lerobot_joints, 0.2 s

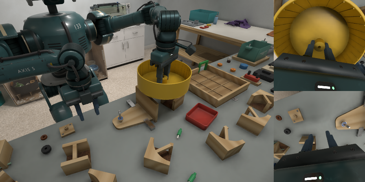R joints 96 29 -88 92 95 -95 -106, 483 -107 106, 1 0 -100, 18 98 0, 42. L joints 109 28 -101 69 -74 94 -133, 561 179 161, 0 0 -100, 12 -99 -1, 32. Torso joints 259. Base. Camera 880 -225 477, -61 52 -59, 66 75 -2
{"right_j1.pos": 96.1, "right_j2.pos": 29.4, "right_j3.pos": -87.6, "right_j4.pos": 92.2, "right_j5.pos": 95.0, "right_j6.pos": -94.9, "right_j7.pos": -106.4, "right_grip.pos": 39, "left_j1.pos": 108.8, "left_j2.pos": 27.5, "left_j3.pos": -101.0, "left_j4.pos": 68.5, "left_j5.pos": -73.9, "left_j6.pos": 94.5, "left_j7.pos": -133.1, "left_grip.pos": 29, "t1.pos": 259.2, "forward.pos": 0.0, "left.pos": 0.0, "turn_left.pos": 0.0}

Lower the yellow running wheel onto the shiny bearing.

{"right_j1.pos": 96.1, "right_j2.pos": 38.4, "right_j3.pos": -87.3, "right_j4.pos": 98.0, "right_j5.pos": 95.6, "right_j6.pos": -95.8, "right_j7.pos": -105.2, "right_grip.pos": 39, "left_j1.pos": 109.8, "left_j2.pos": 22.5, "left_j3.pos": -101.2, "left_j4.pos": 71.2, "left_j5.pos": -71.7, "left_j6.pos": 93.0, "left_j7.pos": -125.8, "left_grip.pos": 18, "t1.pos": 259.2, "forward.pos": -0.1, "left.pos": 0.0, "turn_left.pos": 0.0}
